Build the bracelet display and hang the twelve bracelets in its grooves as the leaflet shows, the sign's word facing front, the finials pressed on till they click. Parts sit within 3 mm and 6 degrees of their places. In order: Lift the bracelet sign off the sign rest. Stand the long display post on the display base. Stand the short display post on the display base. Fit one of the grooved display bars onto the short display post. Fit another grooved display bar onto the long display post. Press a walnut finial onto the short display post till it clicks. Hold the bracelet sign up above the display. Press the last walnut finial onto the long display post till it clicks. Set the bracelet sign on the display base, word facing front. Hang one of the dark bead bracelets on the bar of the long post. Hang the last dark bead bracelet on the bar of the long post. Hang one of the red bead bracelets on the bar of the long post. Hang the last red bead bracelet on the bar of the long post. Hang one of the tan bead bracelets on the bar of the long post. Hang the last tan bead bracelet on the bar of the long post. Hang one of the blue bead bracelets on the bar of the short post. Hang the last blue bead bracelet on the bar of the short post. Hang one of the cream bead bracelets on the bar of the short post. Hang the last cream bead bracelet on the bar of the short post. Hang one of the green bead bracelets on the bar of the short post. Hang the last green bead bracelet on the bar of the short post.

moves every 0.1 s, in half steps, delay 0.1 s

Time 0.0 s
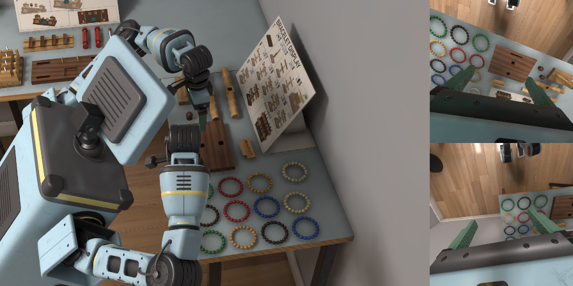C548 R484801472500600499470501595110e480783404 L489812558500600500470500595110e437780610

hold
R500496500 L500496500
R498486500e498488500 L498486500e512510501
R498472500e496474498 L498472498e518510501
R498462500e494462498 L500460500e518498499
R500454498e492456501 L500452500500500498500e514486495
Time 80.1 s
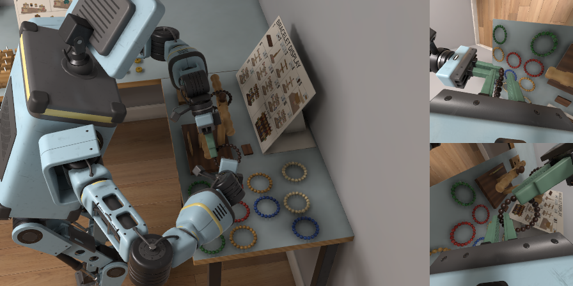C548 R509831521498558582515419557012e466786414 L504822526527579444499558582025e460797625

hold
hold
L500500500500498500475
hold
hold
hold
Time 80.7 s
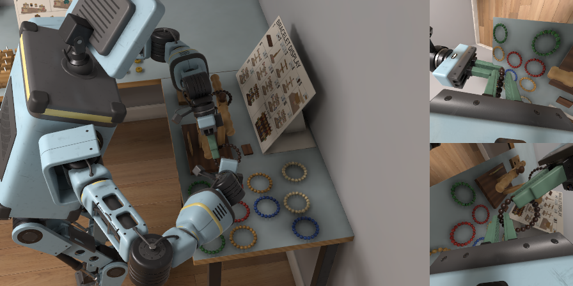C548 R509831521498558582515419557012e466786414 L505823526527579445498558582011e460797625

R500500500500500500510
R500500500500500500509
hold
hold
R500498498
R501488484
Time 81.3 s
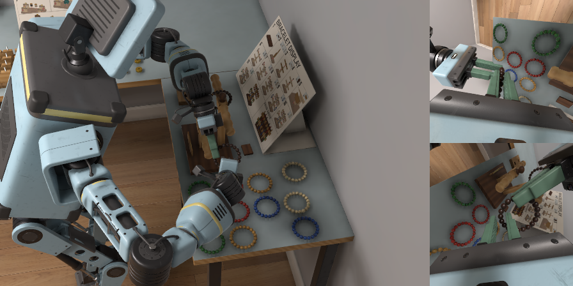C548 R509831521498558582514419557021e466786414 L505823526527579445498558582010e460797625

R502480470 L500500500502500500500
R504492470490490495500 L502500504506498500500
R506510479479482492500 L505498512514496501500
R510526497475478488500 L512498519522492502500
R511536511473476488500 L514498525530488504500
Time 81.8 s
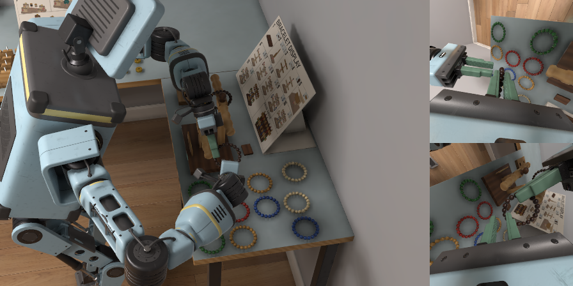C548 R510830516494565575506425566021e467785415 L505822528528583451496552585010e462793623

R511542515473476488500 L512498529534486503500
R511542515473476486500 L513496535534486503500
R509542515473478486500e548488546 L509496543534488503500
R511542517473478488500 L504496554534490503500
R511540517473476488500 L497498570528492502500
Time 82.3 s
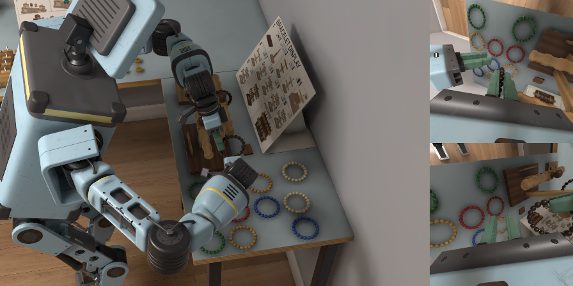C548 R513841520489583555481444581021e480782427 L508821537529594482484523596010e463781617

R511542515473476488500 L491500587520496502500
R511540517473478486500 L485502593516498503500
R513540517473478486500 L483502592514500503500
R513538515473476486500 L482502584514500503500
R513540513473476488500 L486502573512500503500
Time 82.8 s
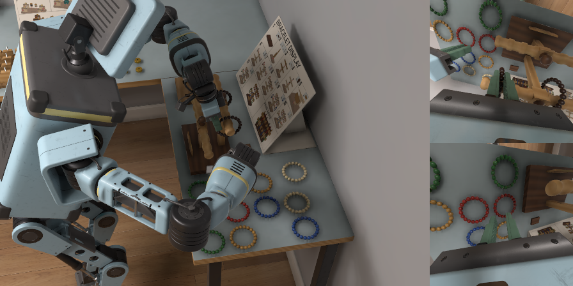C548 R517852524490595530457468585021e490782441 L505822560528596500481506598010e459778632

R515538515473478488500e531490562 L492506551508500503500
R513538515475478486500 L496510526504500502500
R513532515477478488500 L499508510
R511530511479482490500
R509520507485488493500
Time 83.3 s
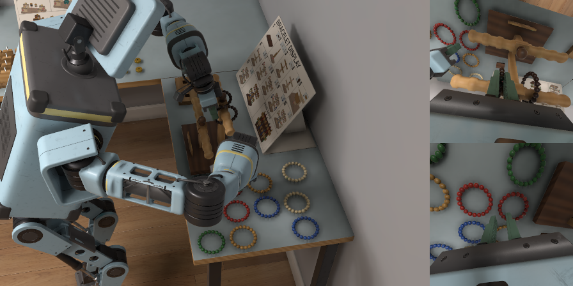C548 R520862528497600506438493578021e497781457 L503823570526596505481500598010e457778637

R504512504492492497500
R502506502496496498500
hold
hold
hold
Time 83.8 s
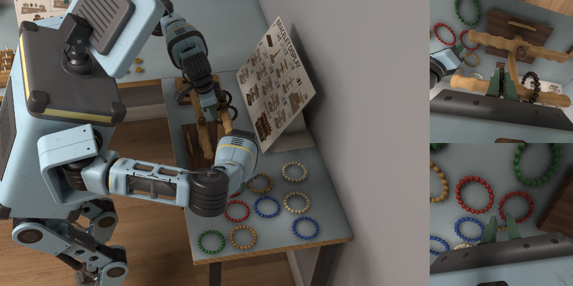C548 R521865529499600500434500575021e498781460 L503823570526596505481500598010e457778636

hold
R500518498 L498504498
R498534498 L498508498
R498538498
R500530500500500498500 L500502500
R500518500
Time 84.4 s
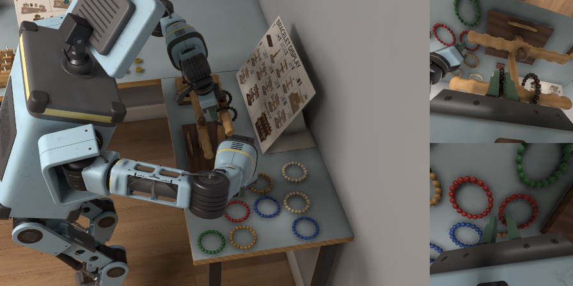C548 R521872529500600500434500575021e499785461 L503824569526596505481500598010e457779636

hold
hold
R500500500500502500486 L500500500500500500512
hold
hold
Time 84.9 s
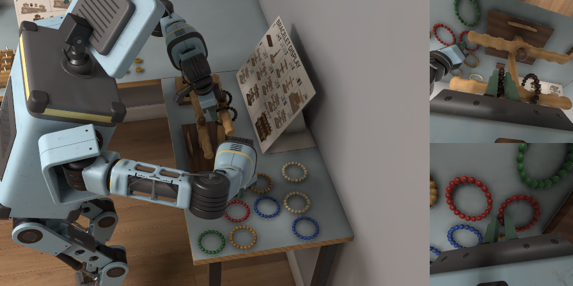C548 R521872529500600500434500575012e499785461 L503824569526596505481500598022e457779636

hold
R500496500 L498498500
R498478500 L486488497
R496454500504500502500 L469474492
R486432497516506505500e487470457 L452458480492502499500
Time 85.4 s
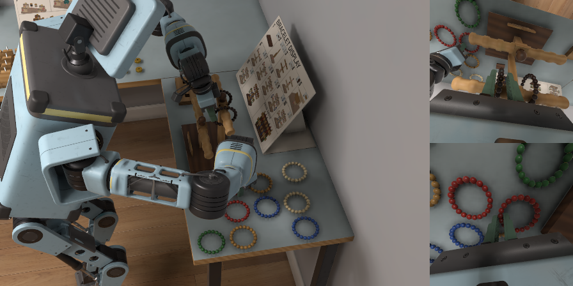C548 R520868529500600501434499575012e498783460 L500822569526596504481501598022e457777637

R477422494529512508500e474470430 L445448466482504499500
R471422492535514507500 L453450458472508498500
R471426494537516509500 L466456452466510497503
R471432494535516509500 L476464454466510499500
R473430494535514509500 L480464453466510499500
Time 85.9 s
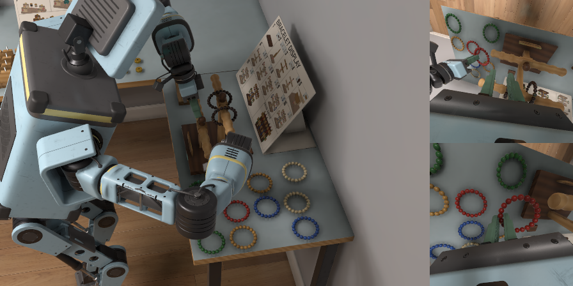C548 R513847527495595531446472579012e489779439 L489809558528594479488525596025e455777641

R471430494537514509500 L480466453464510497500
R471430494537514509500 L478466456464510497500
R472428498537514509500 L481468461468510496500
R472428502535514509500e454500453 L485472467474508498500
R471428512535516509500e459498461 L488480475482504497500
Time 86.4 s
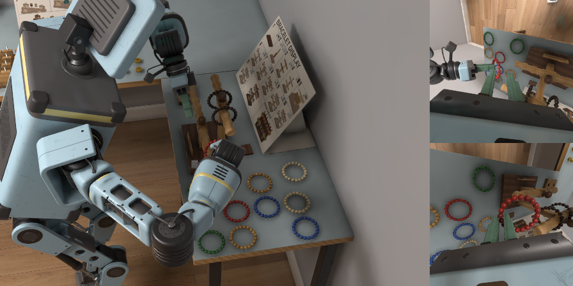C548 R506828526494579561460442571012e476780423 L484801546527582450497553585025e454784644

R470428524537516509500e465500469 L493488485488502499500
R467436541533512507500
R468444553529510506500 L500498498498502500500
R477460546520508504500
R486476529512504503500
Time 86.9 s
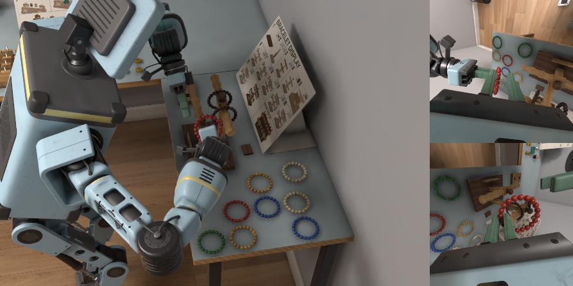C548 R498812536498560580472423557012e472780419 L483799544527579445499558582025e454786644

R493488515506502502500
hold
R500500500
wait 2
L514508495
L525516490500498500500
